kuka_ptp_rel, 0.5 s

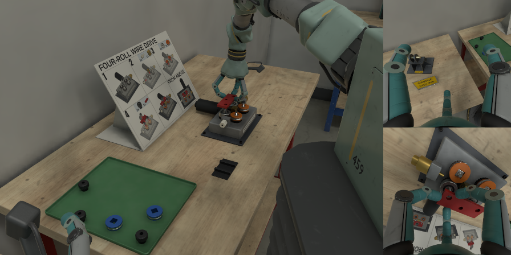R joints -58 122 -50 65 21 54 6, 229 -759 87, 6 0 -100, 41 91 3, 33, tips 0 -20 131, 23 12 132, -24 13 133. L joints 57 58 -49 137 -148 69 -47, 503 145 305, 69 -54 -47, -42 -84 35, 142, tips 0 82 147, 71 -41 147, -71 -41 147. Torso joints 457. Base. Camera 319 345 624, 4 -86 -51, -100 -5 0

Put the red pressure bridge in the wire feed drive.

R: PTP_REL {A1 1.30, A2 -2.50, A3 3.87, A4 -0.81, A5 -5.99, A6 -2.84, A7 4.71}
R: GRIP(18.4)
R: SET_thumb({thumb_x 0.0, thumb_y -1.1, thumb_z 1.0})
R: SET_index({index_x 0.0, index_y 1.0, index_z 0.0})
R: SET_middle({middle_x 1.0, middle_y 0.3, middle_z -0.9})
L: PTP_REL {A1 -0.11, A2 0.00, A3 -0.02, A4 -0.01, A5 -0.08, A6 -0.09, A7 0.01}
